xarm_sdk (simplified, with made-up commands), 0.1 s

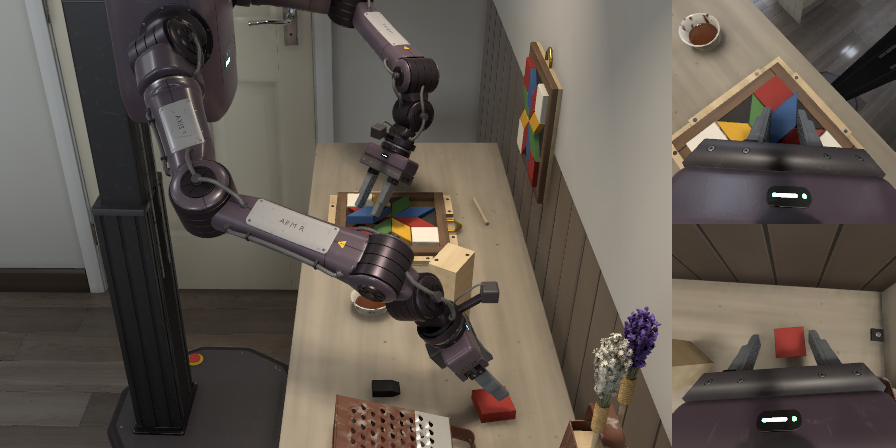R 607 -561 65, 59 12 -80, 19 -98 -1, 70. L 411 -75 66, -42 -43 -80, -72 70 0, 37. Base. Camera 433 -1502 939, -5 84 -54, 100 5 -2
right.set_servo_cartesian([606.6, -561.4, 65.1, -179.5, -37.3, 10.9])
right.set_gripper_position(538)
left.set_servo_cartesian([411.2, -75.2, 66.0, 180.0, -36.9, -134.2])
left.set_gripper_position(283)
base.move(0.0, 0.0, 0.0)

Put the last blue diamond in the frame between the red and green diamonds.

right.set_servo_cartesian([613.6, -567.8, 53.4, -180.1, -36.8, 11.3])
left.set_servo_cartesian([410.7, -75.3, 66.4, 180.0, -36.9, -134.2])
left.set_gripper_position(207)
base.move(0.1, 0.1, 0.0)
